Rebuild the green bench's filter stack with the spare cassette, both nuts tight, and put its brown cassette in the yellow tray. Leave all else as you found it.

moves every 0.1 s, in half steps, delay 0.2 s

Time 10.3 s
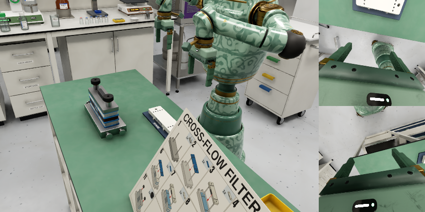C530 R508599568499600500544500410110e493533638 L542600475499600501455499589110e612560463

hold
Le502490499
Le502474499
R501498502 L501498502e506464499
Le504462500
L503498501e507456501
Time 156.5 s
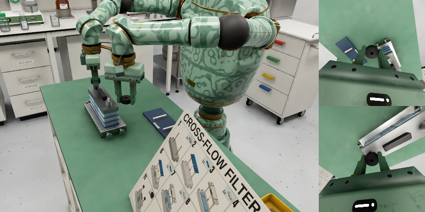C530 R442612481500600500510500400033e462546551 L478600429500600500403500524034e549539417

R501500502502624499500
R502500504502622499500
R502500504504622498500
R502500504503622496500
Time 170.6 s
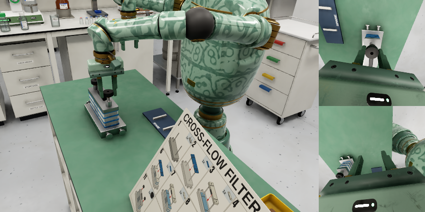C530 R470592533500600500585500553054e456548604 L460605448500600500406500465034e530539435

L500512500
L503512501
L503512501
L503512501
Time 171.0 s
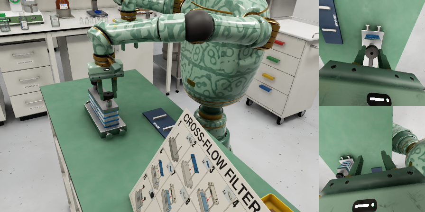C530 R470592533500600500585500553054e456548604 L460608448500600500406501465034e530541435

hold
L503510501
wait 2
L503510501500548500500
L503510501502598499500
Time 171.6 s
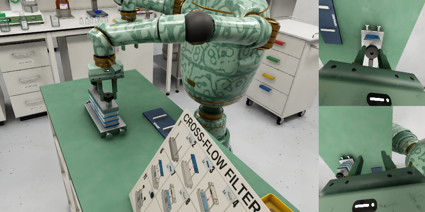C530 R470592533500600500585500553054e456548603 L460608448500600500406500465034e530541435

L503510501501624497500
L503510501501624497500
L501510502501626497500
L501510502503624496500e499528498
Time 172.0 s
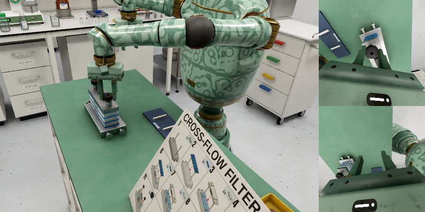C530 R470592533500600500585500553054e456548604 L460608448499600500402500518034e530545433

R500500500 L501510502503624496500e499528498
L501510502501626497500e499530498
L501510502501626497500e500530500
L501508502501622497500
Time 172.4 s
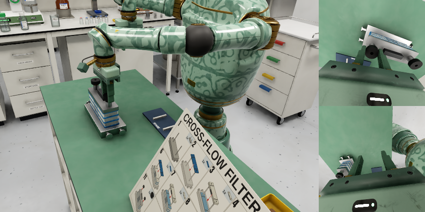C530 R470592533500600500585500553054e456548603 L460609448499600500451500587034e530550432

L501508502501624497500
L501508502502624499500
L501508502500626500500
L501508502502624499500
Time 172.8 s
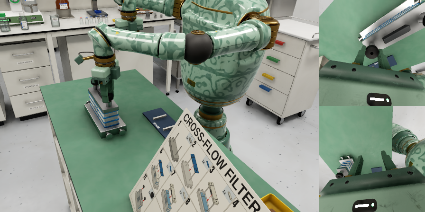C530 R470592533500600500585500553054e456548604 L460609448500600500537500593034e530555432

L501508502501626497500
L500508500502624499500
L498506501502624499500
L498506501502622499500
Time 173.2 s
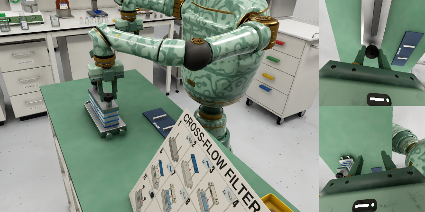C530 R470592533500600500585500553054e456548604 L460609448500600500595500530034e530561433

L498506501499624498500
L498506501499624498500
L498506501499624498500
L498506501501624497500
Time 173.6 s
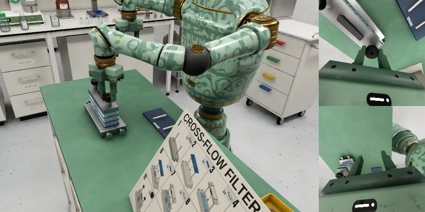C530 R470592533500600500585500553054e456548604 L460609448500600500584500446034e530566434

L498506501501626497500
L498506501500624500500
L498504501500626500500
L496504502500618500500
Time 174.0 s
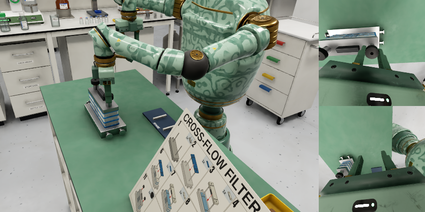C530 R470592533500600500585500553054e456548604 L460609448500600500512500401034e530570435

L496504502500580500500
L498504501500542500515
L500504500500516500514
hold
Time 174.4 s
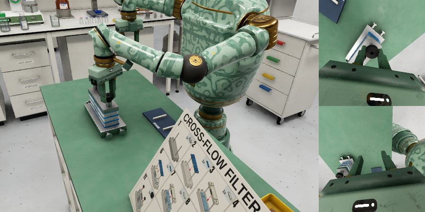C530 R470592533500600500585500553054e456548604 L460609448500600500439500421033e529573438

hold
L501498502500492500500
L501500502500450500500
L500500500498404501500
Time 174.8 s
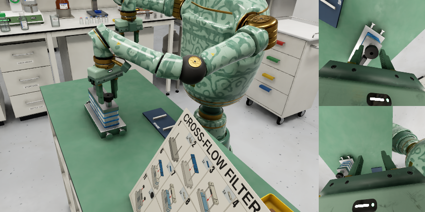C530 R470592533500600500585500553054e456548604 L460610448500600500434500425047e529574438

L502500499498382501500
L502498499500378500500
L502498499501378502500
L502500499498376501500
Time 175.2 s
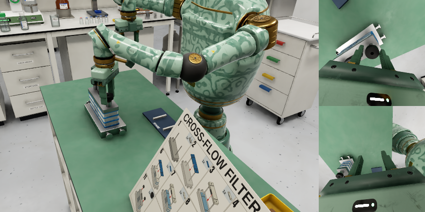C530 R470592533500600500585500553054e456548604 L460610448500600500484500401047e529571436

L503500501498376501500
L501500502500376500500
L501498502501378502500
L502498499500378500500
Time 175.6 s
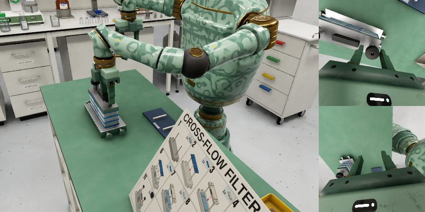C530 R470593533500600500585500553054e456548604 L460610448500600500567499426047e530567434

L502500499498378501500
L502500499498376501500
L503500501500376500500
L503498501500378500500
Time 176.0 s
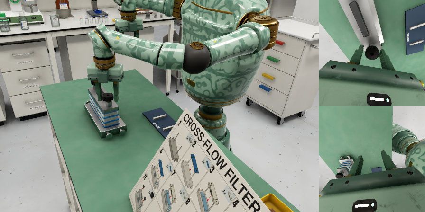C530 R470592533500600500585500553054e456548604 L460610448500600500600500504047e530563433

L500498500498378501500
L500498500498374501500
L501500502500376500500
L503500501501376502500
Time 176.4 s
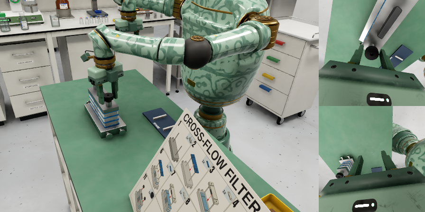C530 R470592533500600500585500553054e456548604 L460610448500600500559500580047e530558432

L503498501498378501500
L503500501498376501500
L500500500498376501500e500470504
L502500499498376501500
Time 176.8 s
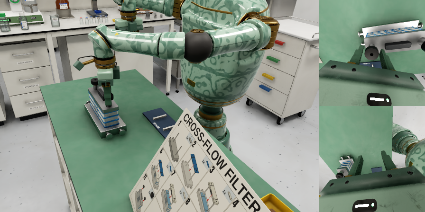C530 R470593533500600500585500553054e456548604 L460610448500600500474500597047e530553432

L502498499498376501500
L503498501501376502500
L503498501499376503500
L502500499498384501500
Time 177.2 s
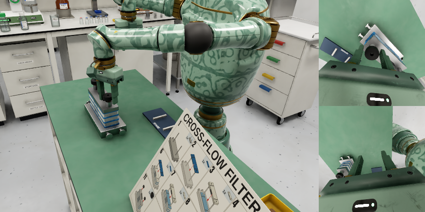C530 R470593533500600500585500553054e456548604 L460610448501600500409501541047e530547433

L501500502500426500500
L500498500500470500500
hold
hold
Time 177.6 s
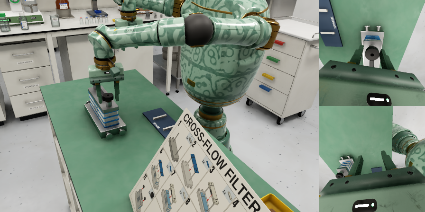C530 R470592533500600500585500553054e456548604 L460610448500600500406500466047e530543435

L501498502500502500477
hold
hold
L503500501
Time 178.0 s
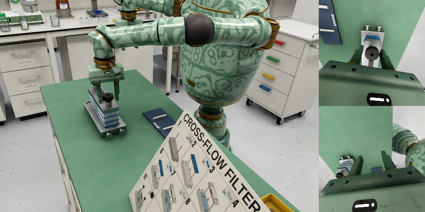C530 R470593533500600500585500553054e456548604 L460610448500600500407500464038e530543435

L503500501500508500500
L503500501500550500500
L503500501502594499500e502512495
L501500502502618499500
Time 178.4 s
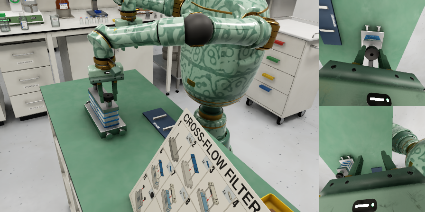C530 R470593533500600500585500553054e456548604 L460610448500600500406500466035e530543435

L501498502502624499500
L501498502504624498500
L501498502504622498500
L501498502501622497500
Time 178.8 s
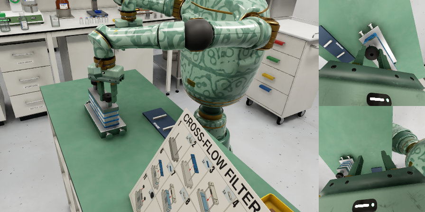C530 R470593533500600500585500553054e456548604 L460610448500600499408500540035e530547433

L501498502502622499500
L501498502502622499500
L501498502501624497500
L501498502502622499500
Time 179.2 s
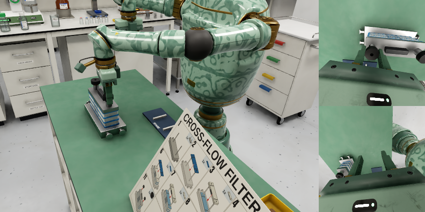C530 R470592533500600500585500553054e456548604 L460610448500600500473500596035e530553432

L501496502502622499500
L501496502502624499500
L501496502502624499500
L501496502502622499500
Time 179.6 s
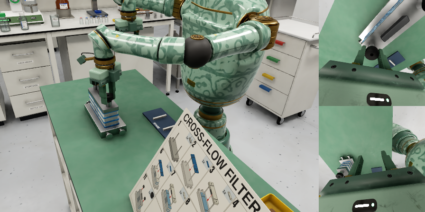C530 R470593533500600500585500553054e456548604 L460611448500600500557500582034e530558432

L499496503502620499500
L498496501502622499500
L498496501501624497500
L498496501501622497500e497510508
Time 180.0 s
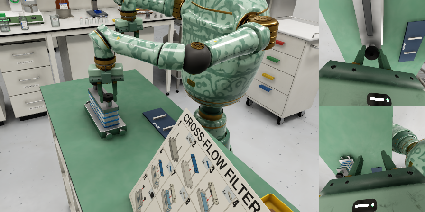C530 R470592533500600500585500553054e456548604 L460611448500600500600500508034e530564433

L498496501501622497500
L498494501499622498500
L498494501499624498500
L498494501499624498500
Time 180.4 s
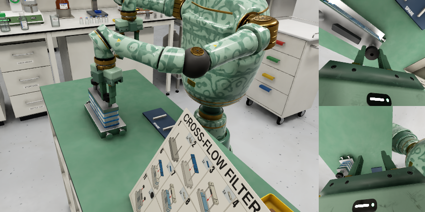C530 R470592533500600500585500553054e456548604 L460611448500600500570500429034e530567434

L498494501500622500500
L498494501500624500500
L498494501500616500500
L496494502500580500500
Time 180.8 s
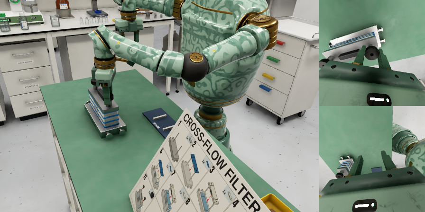C530 R470592533500600500585500553054e456548604 L460611448500600500488500401034e530572436

L496494502500542500514
L498494501500514500513
hold
hold
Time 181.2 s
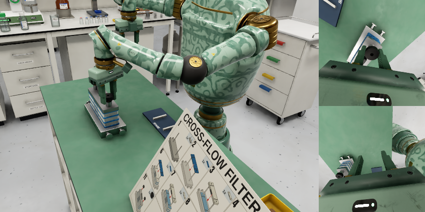C530 R470592533500600500585500553054e456548604 L460611448500600500435500424040e529574437

L502500499500492500500
L501500502500450500500
L501500502500406500500
L500498500500382500500
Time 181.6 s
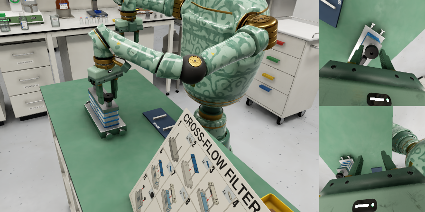C530 R470593533500600500585500553054e456548604 L460610448500600500435500424047e529574437

L502498499499374503500
L503498501499376503500
L503500501500376500500
L501500502500378500500
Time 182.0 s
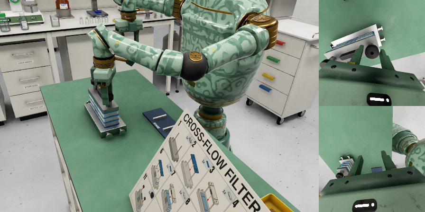C530 R470593533500600500585500553054e456548604 L460610448500600500506500400047e529570435

L501498502500376500500
L503498501498376501500
L502498499498374501500
L500500500501376502500
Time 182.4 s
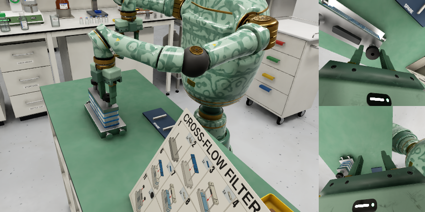C530 R470593533500600500585500553054e456548604 L460611449500600500581500441047e530566434

L500500500501378502500
L503500501500376500500
L503498501500376500500
L502498499498376501500
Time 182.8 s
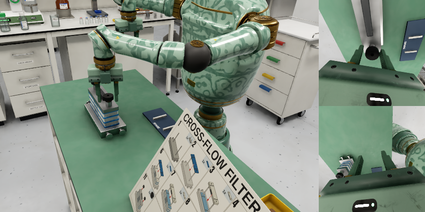C530 R470593533500600500585500553054e456548604 L460611448500600500596500527047e530561433

L502498499498376501500
L503498501498378501500
L503500501500376500500
L501500502500376500500
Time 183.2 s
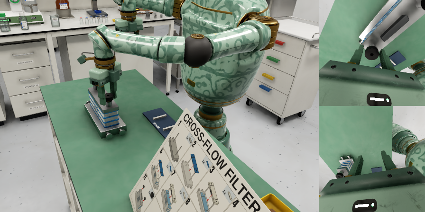C530 R470593533500600500585500553054e456548604 L460610448500600500539500592047e530556432

L501498502500376500500
L500498500498378501500
L502498499498376501500
L503500501498376501500
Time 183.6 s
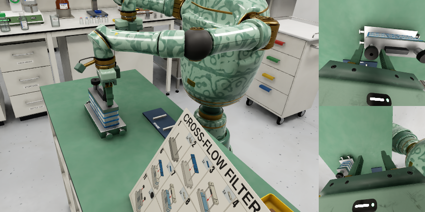C530 R470593533500600500585500553054e456548604 L460611449501600500454500589047e530552433

L503500501498376501500
L502500499498376501500e500466509
L502498499498384501500
L500496500498424501500
